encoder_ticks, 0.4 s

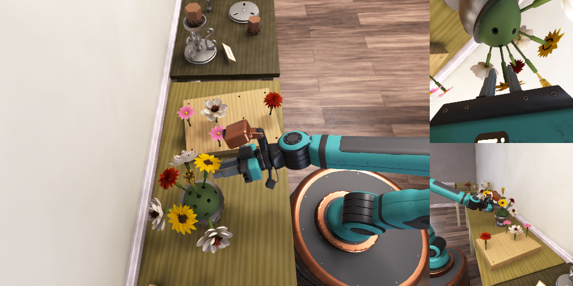R joints 4 -23 137 107 26 -86, 590 53 206, 90 35 -25, -20 85 48, 24. Base. Camera 484 285 888, 18 -42 -89, -97 -22 -9
2098,1785,3608,3263,2343,1073,24,0,0,2048

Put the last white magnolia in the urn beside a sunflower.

2211,1778,3650,3161,2359,1052,24,0,0,2048
